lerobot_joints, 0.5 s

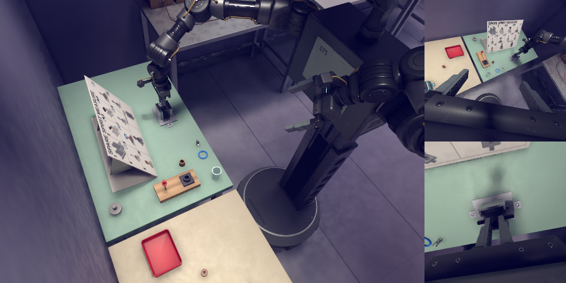R joints 88 44 -126 71 -53 10 -59, 556 -473 95, 1 -1 -100, 0 -100 1, 15. L joints 126 39 -65 142 -75 15 -4, 390 105 577, 46 -50 -73, -61 -78 16, 110. Torso joints 911. Base. Camera 846 451 1162, -31 -48 -82, -88 46 6
{"right_j1.pos": 88.3, "right_j2.pos": 44.4, "right_j3.pos": -126.4, "right_j4.pos": 70.9, "right_j5.pos": -53.4, "right_j6.pos": 9.8, "right_j7.pos": -59.4, "right_grip.pos": 14, "left_j1.pos": 126.3, "left_j2.pos": 38.7, "left_j3.pos": -64.7, "left_j4.pos": 141.7, "left_j5.pos": -74.6, "left_j6.pos": 15.2, "left_j7.pos": -4.4, "left_grip.pos": 100, "t1.pos": 911.3, "forward.pos": 0.0, "left.pos": 0.0, "turn_left.pos": 0.0}

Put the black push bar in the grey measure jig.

{"right_j1.pos": 83.2, "right_j2.pos": 42.7, "right_j3.pos": -126.0, "right_j4.pos": 66.9, "right_j5.pos": -49.8, "right_j6.pos": 10.0, "right_j7.pos": -60.1, "right_grip.pos": 0, "left_j1.pos": 126.2, "left_j2.pos": 38.7, "left_j3.pos": -64.7, "left_j4.pos": 141.7, "left_j5.pos": -74.6, "left_j6.pos": 15.2, "left_j7.pos": -4.4, "left_grip.pos": 100, "t1.pos": 911.3, "forward.pos": -0.2, "left.pos": 0.0, "turn_left.pos": 0.0}
